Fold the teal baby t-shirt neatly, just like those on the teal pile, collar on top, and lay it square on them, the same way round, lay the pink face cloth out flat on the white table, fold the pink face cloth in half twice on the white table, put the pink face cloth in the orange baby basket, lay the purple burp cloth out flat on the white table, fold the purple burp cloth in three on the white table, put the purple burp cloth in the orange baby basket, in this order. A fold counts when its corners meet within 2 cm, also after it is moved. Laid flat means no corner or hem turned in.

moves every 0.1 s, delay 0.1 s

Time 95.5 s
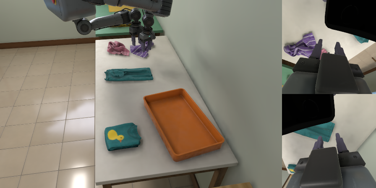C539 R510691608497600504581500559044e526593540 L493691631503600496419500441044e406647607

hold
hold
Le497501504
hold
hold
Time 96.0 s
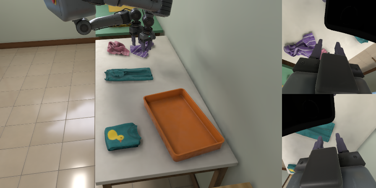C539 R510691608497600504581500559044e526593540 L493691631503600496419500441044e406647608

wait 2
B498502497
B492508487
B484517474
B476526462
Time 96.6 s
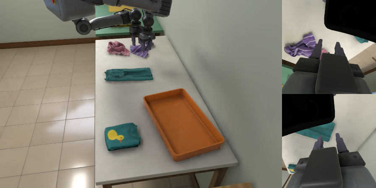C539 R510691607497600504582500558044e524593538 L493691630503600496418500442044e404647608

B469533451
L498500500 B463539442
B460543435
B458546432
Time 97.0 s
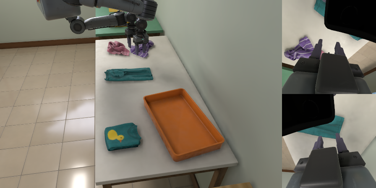C539 R498691595497600505589500545044e503593525 L485691621502600496411500455044e394647612

R499500501 B458547431
B459545433
B462542438
B466537445
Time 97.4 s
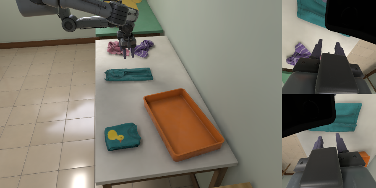C539 R478691582498600505597500526044e468593512 L470691610501600495403500474044e380647620

B472530454
B479522465
B487514479
B495506492
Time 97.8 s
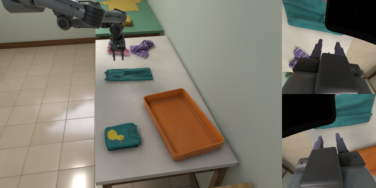C539 R463691575499600505599500511044e444593508 L459691604500600495401500489044e372647627

hold
hold
hold
hold
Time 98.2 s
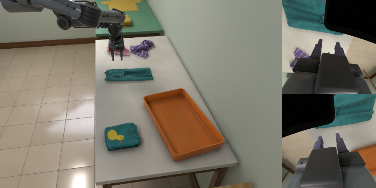C539 R462691575499600505600500510044e441593508 L459691603501600495400500490044e371647628

hold
hold
hold
R500504500e500504500 L500504500e500504500
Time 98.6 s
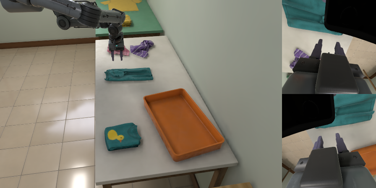C539 R462691575499600505600500510044e441593508 L459691603501600495400500490044e371647628

R500511500e500511500 L500511500e500511500
R499518500e500518500 L500517500e500518500
R499522500e500522500 L499522500e500521500
R500526500e499524501 L500527500e499521501
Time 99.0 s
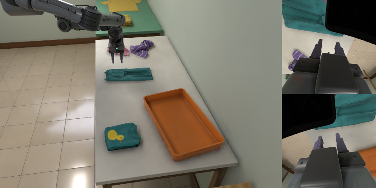C539 R462697575499600505600500510044e441598508 L459697603501600495400500490044e371652628

R501524500e499522501 L500525500e500520501
R500520500e500520500 L500520500e500520500
R501518500e500519500 L500518500e500520500
R501520499e500519500 L500519500e500520500
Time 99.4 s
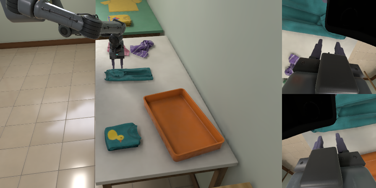C539 R462708575499600505600500510044e441608508 L459708603501600495400500490044e371661628

R500519500e500519500 L500519500e500520500
R500519500e500520500 L500520500e500520500
R500520500e500520500 L500520500e500520500
R500519500e500519499 L500518500e500520499
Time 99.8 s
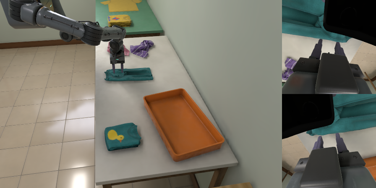C539 R462716575499600505600500510044e441616508 L459717603501600495400500490044e371670628

R500513500e501516498 L500513500e501520499
R500506500 L500506500e500512499
R500501500
hold
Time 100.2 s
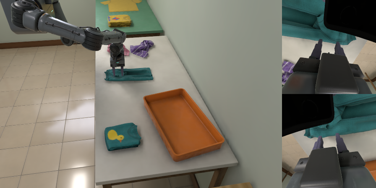C539 R462721575499600505600500510044e441623508 L459721603501600495400500490044e371677628

hold
hold
R500503500 L500503500
R500506500 L501506500
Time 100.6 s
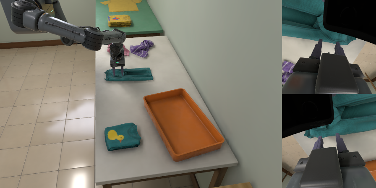C539 R462721575499600505600500510044e441623508 L459721603501600495400500490044e371677628

R500509500 L500509500
R500512500 L500511501
R500514500 L500514501
R500515501 L501515500
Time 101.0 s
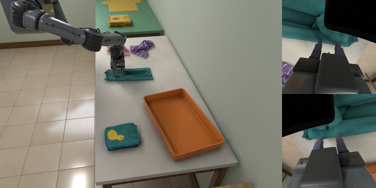C539 R462726575499600505600500510044e441625509 L459726603501600495400500490044e371677628

R500515500 L501514500
R500513500 L500513500
R501509500 L500510500
R500506500 L500507500
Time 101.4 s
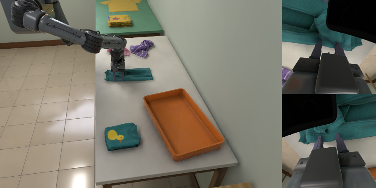C539 R462732575499600505600500510044e440628510 L459732604501600495400500490044e371677629

R500504500
hold
hold
R497501499 L497502500
R494501499 L493502499
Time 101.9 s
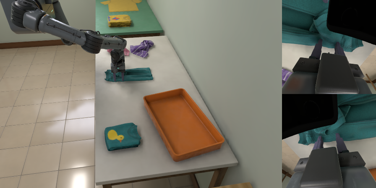C539 R462733575499600505600500510044e439629511 L459732604501600495400500490044e371677629

R490502499 L490502499
R487502499 L487502499
R484502498 L484502499
R481502498 L481502498
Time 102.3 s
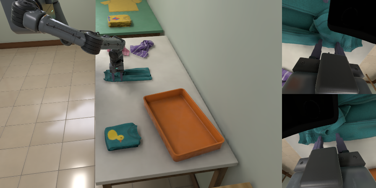C539 R459733575500600505600500510044e439630509 L456732603501600495400501490044e368678630

R479502498 L478503498
R476502497 L476502498
R474502497 L474502498
R473502497e498502493 L473503498
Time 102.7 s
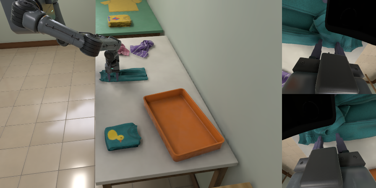C539 R451732574500600505600500510044e438631506 L449732602501600495401501490044e361680631

R474502497 L474502498
R476502497 L475502498
R477502497 L477502498
R480502497 L480502498
